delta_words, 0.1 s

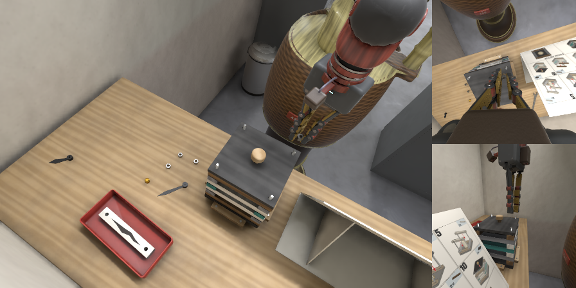R 232 438 327, -2 100 1, 71 2 -70, 11. Base. Camera 695, 7 83 55, 100 -8 0

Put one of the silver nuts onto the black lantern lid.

R right 8 down 18 near 3 ccw 1 tipright 1 close 5 B500500500
